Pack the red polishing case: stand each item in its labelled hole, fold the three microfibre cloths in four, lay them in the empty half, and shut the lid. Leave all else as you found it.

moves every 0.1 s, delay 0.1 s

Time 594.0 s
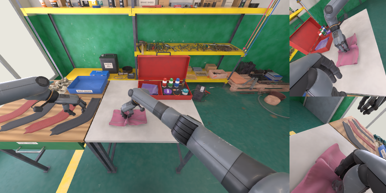C542 R466659370498600500401498490000t518540621i524557624m506555623r486543557e537588304 L402623351501600500417501444030t517477624i526430624m506430624r487460567e377541259 E500542

Rt504527487i499482493m500485492
R501501500r500500499
R501499500
R501497500m500484492
R501493500t504528486i498481492
R500488500
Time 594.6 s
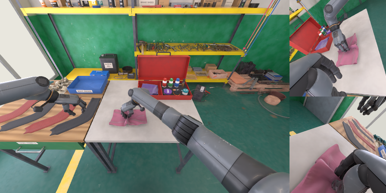C542 R467658370498600500401498490000t518540621i524557625m506555624r486543556e539589304 L402623351501600500417501444030t517477624i526430624m506430624r487460567e377541258 E500542

R501485500
R501483499
R501482500t504529486
R500482500
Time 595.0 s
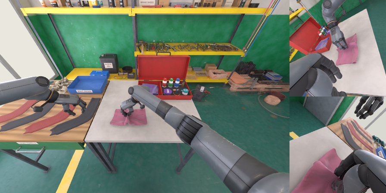C542 R467651370498600500400498490000t518540622i524556625m506554624r486543556e543589305 L402623351501600500417501444030t517477624i526430624m506430624r487460567e377541259 E500542

R500484500m500484491
R500486499t504530485i498480491
R500490499
R500494500
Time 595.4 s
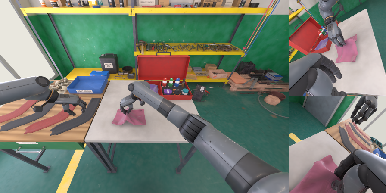C542 R467644369498600500400498490000t518540622i524557625m506555624r486543556e545589305 L402623351501600500417501444030t517477624i526430624m506430624r487460567e377541258 E500542

Rm500483491
R500499500
hold
hold
hold
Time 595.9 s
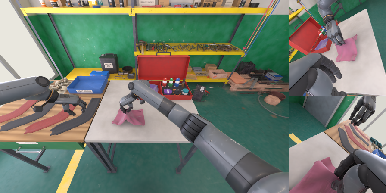C542 R467644370498600500400498490000t518540622i524557625m506554624r486543556e545588305 L402623351501600500417501444030t517477624i526430624m506430624r487460567e377541258 E500542

R500497500
R500492500500501499500
R501485499500502499500 L500500499
R501479499500503500500 L500500498
R500473499500504500500 L500499497
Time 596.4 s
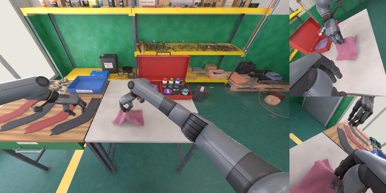C542 R467637369499600500400499493000t518540622i524557625m506554624r486543556e548588306 L402624351501600500417501444030t517477624i526430624m506430624r487460567e377541258 E500542

R500469499500505499500e512492505 L500499497
R501468498500506499500e512492505 L500500497
R502470498500506499500 L500500497
R504476498500508500500
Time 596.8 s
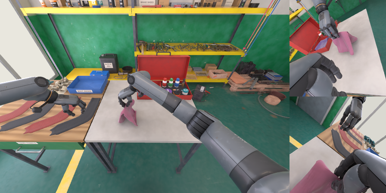C542 R467626369500600501400500501000t518540622i524557625m506554624r486543556e553585308 L402623350501600500417501444030t517477624i526430624m506430624r487460567e377541257 E500542

R507484498499510500500 L501500498
R509493499499511500500 L501500497
R510498499500511500500 L500500497
R510500498500510500500 L500500497
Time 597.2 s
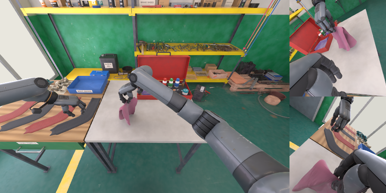C542 R471620368500600500401500516000t517540622i524556625m506554624r486543556e559588307 L402624349501600500417501444030t517477624i526430624m506430624r487460567e377540256 E500542

R510501497500510500500
R510501498500511500500 L500499498
R510501498500511500500 L500499497
R510500498500511500500 L501500497
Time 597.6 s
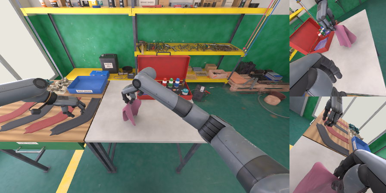C542 R475620368500600500405500532000t517540622i524556625m506555625r486543556e564591304 L402623348501600500417501444030t517477624i526430624m506430624r487460567e377540255 E500542

R510500498500511500500 L500500497
R510501498500510500500 L500500497
R509501498500510499500 L500500498
R510501498500511499500 L500500498
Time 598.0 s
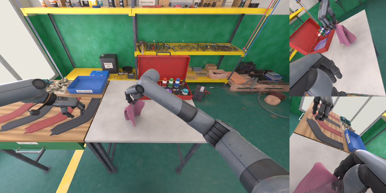C542 R480620367500600500413500549000t517540622i524556625m506555625r486543556e568594302 L402623347501600500417501444030t517477624i526430624m506430624r487460567e376540255 E500542

R510500498500511500500 L500500497
R510500498500511500500 L501500497
R510500498500510500500 L501500498
R510501498500510500500 L500500498
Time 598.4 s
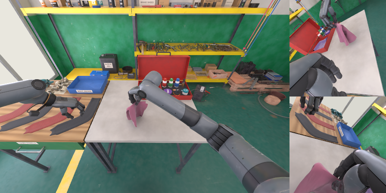C542 R484620366500600500421500561000t516539622i524556625m506555625r486543556e572597299 L402624346501600500417501444030t517477624i526430624m506430624r487460567e376539254 E500542

R510500498501511500500 L500500497
R510500498500511500500 L500499497500500501500
R510500497500511500500 L500499497
R510500498500511499500 L500500498
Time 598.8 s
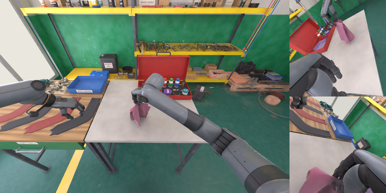C542 R488620365500600500432500574000t517540622i524555625m506554624r486543556e574600296 L402623345500600500417500444030t517477624i526430624m506430624r487460567e376539253 E500542

R510501498500511499500 L500500498
R510501498500510500500 L500500498
R510501498500510500500 L500500497
R510500498500511500500 L500500497
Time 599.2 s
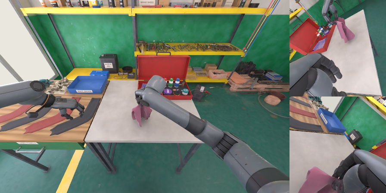C542 R493621365500600500446500584000t517540622i524555624m506554624r486543556e576602294 L402623344500600500417500444030t517477624i526430624m506430624r487460567e376538252 E500542

R510500497500511500500 L500500497
R510500498500511500500 L500500497
R510500498500511499500
R510500498500510499500 L501500498
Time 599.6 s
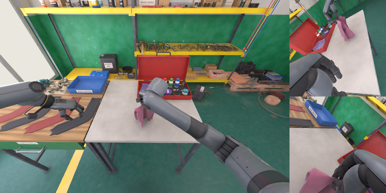C542 R497621364500600500461500592000t517540622i524555624m506554624r486543556e576604292 L402624343500600500417500444030t517477624i526430624m506430624r487460567e376538251 E500542

R510501498500510500500 L501500497
R510501498500511500500 L500499497
R509500498500511500500 L500499497
R509500498500511500500 L500500498
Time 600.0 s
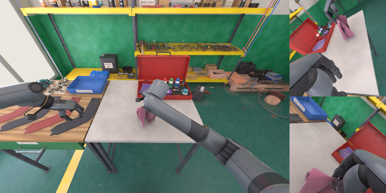C542 R502621363500600500478500598000t517540622i524555624m506554624r486543556e577606290 L402623341500600500417500444030t517477624i526430624m506430624r487460567e376538250 E500542

R510500498500510499500e502501499 L500500498
R509501498500509499500e502501499 L500500498
R508500498500508500500e501502498 L500500498
R505500498500506500500
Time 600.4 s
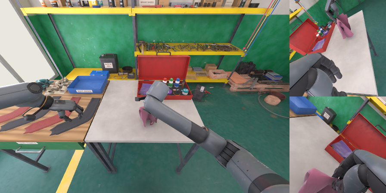C542 R506621362500600500493500600000t516540622i524555624m506554624r486543556e577606289 L402623341500600500417500444030t517477624i526430624m506430624r487460567e376537249 E500542

R503500499500504500500 L500500499
hold
hold
hold
